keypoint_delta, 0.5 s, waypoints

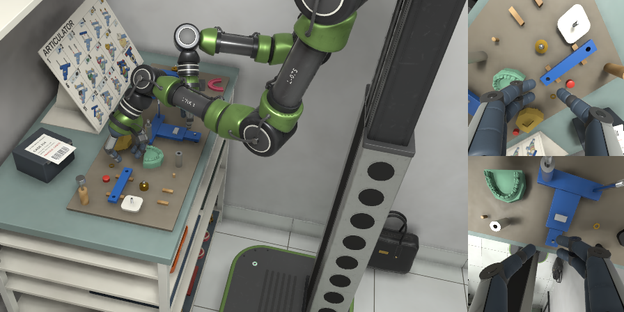R -60 980 1201, 0 100 0, -15 0 99, 31, tips 0 -25 145, 12 24 147, -12 24 147. L -215 996 1050, -3 100 2, -83 -1 -56, 33, tips 0 26 145, 12 -24 146, -12 -24 147. Base. Camera 1947, 5 68 73, 100 -8 0

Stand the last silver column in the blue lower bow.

R482512396523499503477500495t500500501i500500500m500500500 L481517450500501536516499456t500500500i500500500m500500500 B500500500
